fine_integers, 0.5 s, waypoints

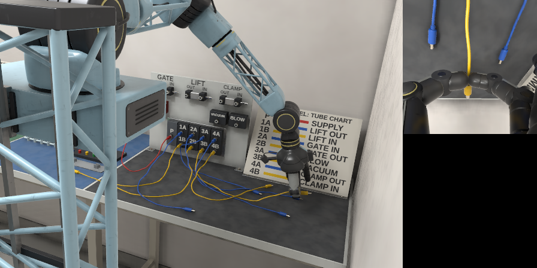R 717 -355 916, 13 -24 -96, 99 11 11, 0, tips 0 -14 158, 30 100 174, 0 7 160, -30 97 175. Camera -487 -442 1528, 88 33 -34, 37 -93 6
71680,-35474,91639,19286,21300,-1306,0,0,-1374,15757,3034,10007,17428,0,689,16037,-3034,9746,17529

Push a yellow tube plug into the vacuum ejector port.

74047,-21896,96839,13118,25777,324,0,0,85,14819,3034,9476,17647,0,-1696,14346,-3034,9569,17624
